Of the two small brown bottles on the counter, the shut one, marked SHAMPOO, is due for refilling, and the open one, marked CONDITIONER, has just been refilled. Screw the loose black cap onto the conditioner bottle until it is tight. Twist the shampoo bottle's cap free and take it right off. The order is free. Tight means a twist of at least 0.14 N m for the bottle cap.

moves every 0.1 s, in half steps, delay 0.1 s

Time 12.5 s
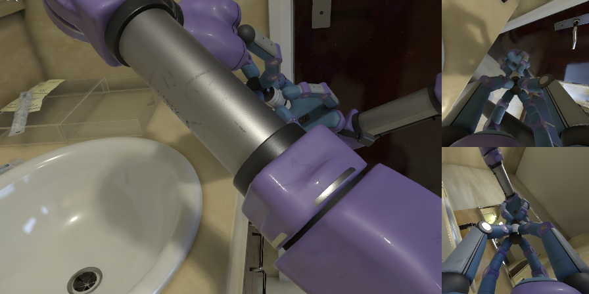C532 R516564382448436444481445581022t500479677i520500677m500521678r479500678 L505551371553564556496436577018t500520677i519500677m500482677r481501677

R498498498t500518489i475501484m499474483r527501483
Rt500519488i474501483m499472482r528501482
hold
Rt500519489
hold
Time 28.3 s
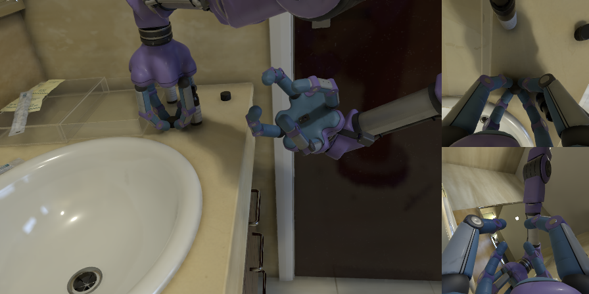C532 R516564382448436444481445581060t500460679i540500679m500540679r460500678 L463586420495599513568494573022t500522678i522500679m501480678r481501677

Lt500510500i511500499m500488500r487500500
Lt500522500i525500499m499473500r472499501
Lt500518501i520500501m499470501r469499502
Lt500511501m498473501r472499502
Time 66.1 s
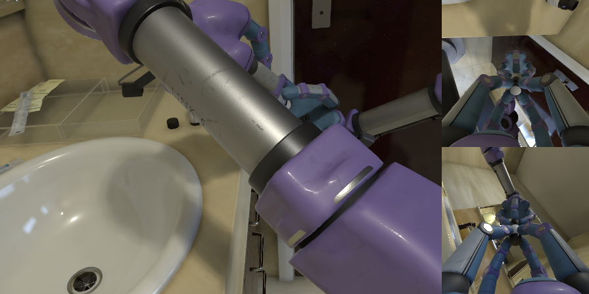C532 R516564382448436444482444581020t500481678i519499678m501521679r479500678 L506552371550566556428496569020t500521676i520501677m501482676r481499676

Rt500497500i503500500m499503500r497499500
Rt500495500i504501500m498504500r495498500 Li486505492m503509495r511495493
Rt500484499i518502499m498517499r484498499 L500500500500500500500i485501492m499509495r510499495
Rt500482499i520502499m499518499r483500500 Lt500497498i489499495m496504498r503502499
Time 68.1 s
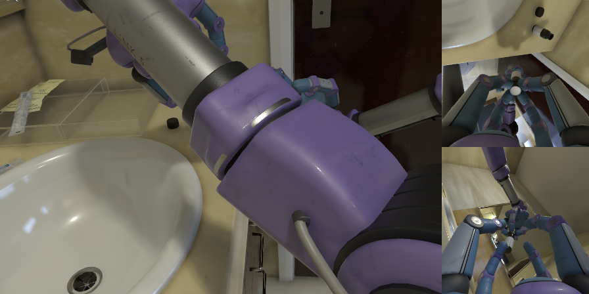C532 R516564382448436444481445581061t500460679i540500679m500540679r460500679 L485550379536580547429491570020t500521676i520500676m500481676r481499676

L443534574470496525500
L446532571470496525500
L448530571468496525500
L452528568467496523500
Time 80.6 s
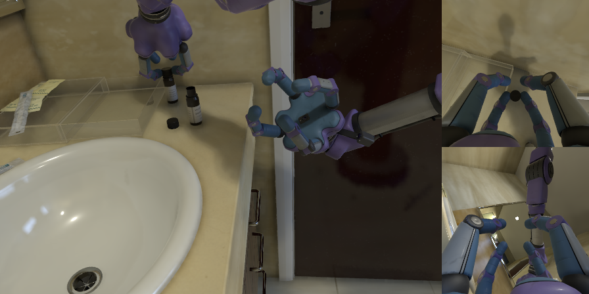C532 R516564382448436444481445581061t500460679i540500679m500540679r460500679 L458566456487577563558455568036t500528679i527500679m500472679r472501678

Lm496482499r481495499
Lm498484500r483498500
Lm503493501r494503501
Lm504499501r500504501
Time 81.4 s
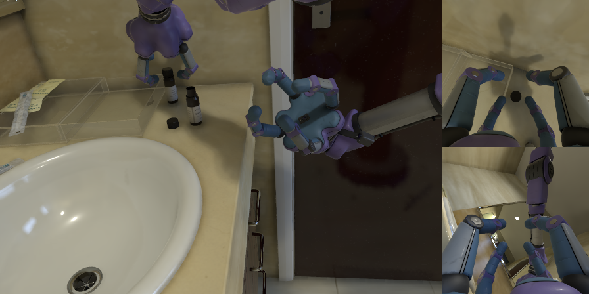C532 R516564382448436444481445581061t500460679i540500679m500540679r460500679 L458566456487577563558455568070t500544679i545500679m500455679r455500678

L504440477
L508436462
L510442450498502498500
L513444441
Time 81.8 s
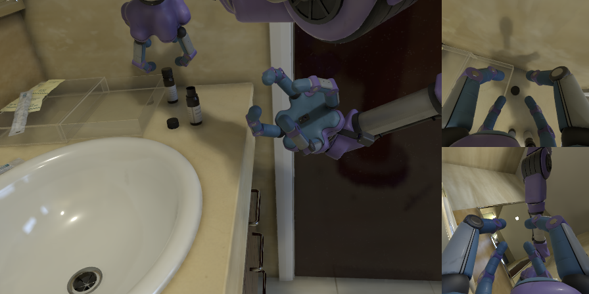C532 R516564382448436444481445581061t500460679i540500679m500540679r460500679 L460554450487577563558455568070t500544679i545500679m500455679r455500678

L514442437500500500500
L516442437
L515446441
L508466462
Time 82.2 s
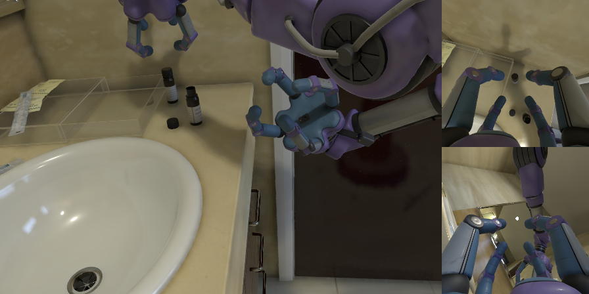C532 R516564382448436444481445581061t500460679i540500679m500540679r460500679 L463542437486576563558455567070t500544679i545500679m500455679r455500678

hold
hold
hold
hold
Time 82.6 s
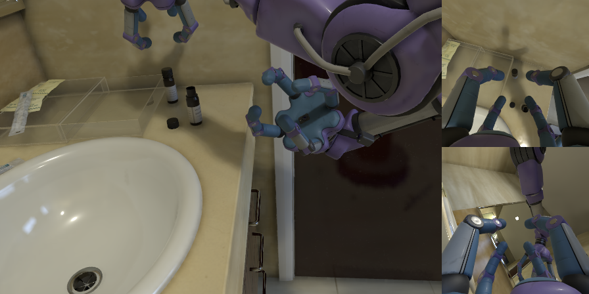C532 R516564382448436444481445581061t500460679i540500679m500540679r460500679 L463539434487577563558455567070t500544679i545500679m500455679r455500678

hold
hold
hold
hold
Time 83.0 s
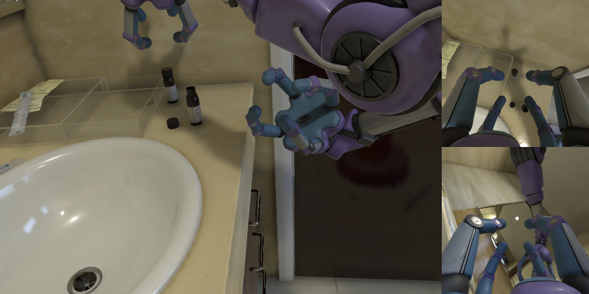C532 R516564382448436444481445581061t500460679i540500679m500540679r460500679 L463539434487577563558455567070t500544679i545500679m500455679r455500678

hold
hold
hold
hold
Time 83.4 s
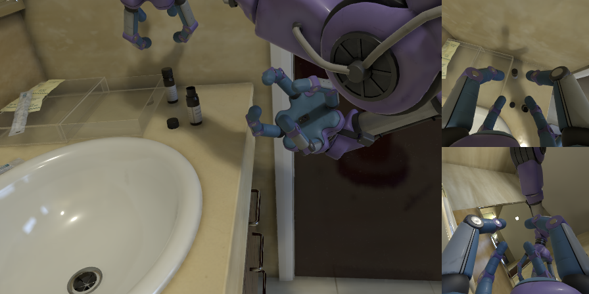C532 R516564382448436444481445581061t500460679i540500679m500540679r460500679 L463539434487577563558455567070t500544679i545500679m500455679r455500678

done
